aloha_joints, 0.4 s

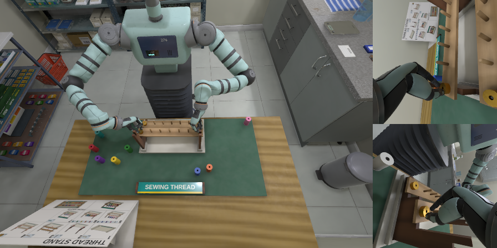R joints 58 51 -53 92 140 -87 -80, 446 -109 148, 24 35 -91, -76 65 5, 2, tips 13 29 105, 13 49 105, 5 37 62. L joints 31 52 -34 130 57 -95 45, 447 199 147, 28 30 -91, -79 61 -5, 1, tips 13 -29 105, 13 -49 105, 6 -36 62. Torso joints 329. Base. Camera 830 178 913, -48 -5 -88, -1 100 -5
[0.547, 0.906, -0.595, 2.264, 0.987, -1.663, 0.785, 0.02, 0.013, -0.029, 0.105, 0.013, -0.049, 0.105, 0.006, -0.036, 0.062, 1.004, 0.893, -0.928, 1.612, 2.451, -1.510, -1.398, 0.02, 0.013, 0.029, 0.105, 0.013, 0.049, 0.105, 0.005, 0.037, 0.062, 0.329, 0.000, 0.000, 0.000]

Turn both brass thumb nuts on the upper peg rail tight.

[0.574, 0.767, -0.644, 2.240, 0.939, -2.016, 1.149, 0.01, 0.013, -0.029, 0.105, 0.013, -0.050, 0.105, 0.006, -0.036, 0.062, 1.090, 0.786, -0.988, 1.415, 2.648, -1.837, -1.558, 0.02, 0.013, 0.030, 0.104, 0.013, 0.050, 0.105, 0.005, 0.036, 0.061, 0.329, 0.000, 0.000, 0.000]
